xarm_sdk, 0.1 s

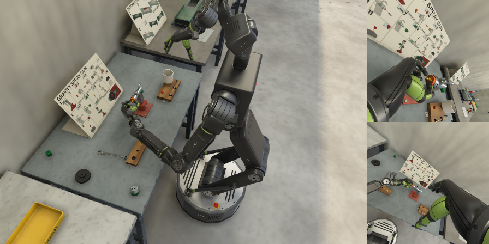R 294 36 1299, 0 0 -100, 100 0 0, 96, tips 15 -12 123, 21 106 124, 4 106 125, -13 107 122, -28 104 102. L 541 59 930, 4 -100 -2, -97 -4 25, 11, tips 18 -29 106, 18 -65 107, 7 -44 68, -10 -41 60, -22 -41 54. Base. Camera 0 1000 2042, 16 -62 -77, -95 -31 6
right.set_servo_cartesian([293.8, 35.6, 1298.5, -180.0, 0.0, 90.1])
right.set_gripper_position(850)
right.move_thumb(14.9, -12.0, 123.1)
right.move_index(21.1, 105.6, 124.2)
right.move_middle(3.9, 106.3, 125.3)
right.move_ring(-12.6, 106.7, 121.6)
right.move_little(-28.2, 104.3, 102.2)
left.set_servo_cartesian([541.0, 58.9, 930.0, 94.4, -75.5, -2.0])
left.set_gripper_position(94)
left.move_thumb(18.2, -28.9, 106.0)
left.move_index(17.9, -64.8, 107.3)
left.move_middle(6.7, -44.3, 67.5)
left.move_ring(-9.6, -41.4, 59.8)
left.move_little(-21.5, -40.5, 54.3)
base.move(0.0, 0.0, 0.0)

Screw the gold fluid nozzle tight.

right.set_servo_cartesian([294.0, 35.1, 1298.4, -180.0, 0.0, 90.1])
left.set_servo_cartesian([540.4, 58.5, 930.4, 92.0, -67.0, 0.3])
left.set_gripper_position(91)
left.move_thumb(17.7, -28.7, 106.0)
left.move_index(17.5, -64.6, 107.4)
left.move_middle(6.7, -43.7, 72.7)
left.move_ring(-9.6, -41.5, 61.9)
left.move_little(-21.0, -38.7, 56.7)
